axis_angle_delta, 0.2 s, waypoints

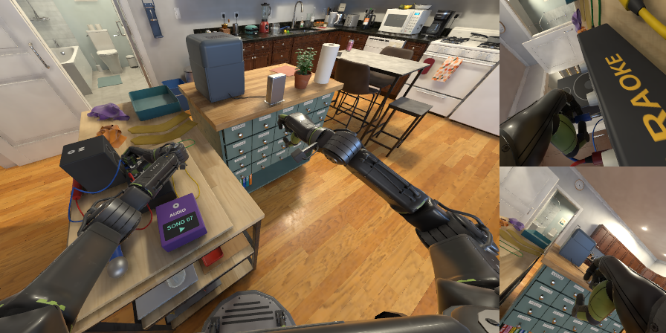R 579 -158 239, 59 24 -77, 71 29 64, 16, tips 17 25 106, 17 69 108, 6 43 74, -10 40 66, -21 39 60. L 573 435 110, -53 79 -32, -79 -59 -17, 1, tips 16 -37 104, 18 -60 106, 6 -45 62, -11 -42 56, -22 -42 51. Base. Camera 104 -7 577, 70 -6 -72, -8 -100 0

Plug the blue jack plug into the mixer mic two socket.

right position: 0.0 0.0 0.0; thumb: 0.0 0.0 0.0; index: 0.0 0.1 0.0; middle: 0.0 0.0 0.0; ring: 0.0 0.0 0.0; little: 0.0 0.0 0.0
left position: -0.1 0.0 -0.8; rotation: -0.61 0.71 0.35 0.2; gripper: 0.0; thumb: 0.2 -1.6 -1.0; index: 0.4 1.7 -1.1; middle: 0.0 0.1 0.1; ring: 0.0 0.0 0.0; little: 0.1 0.1 0.1
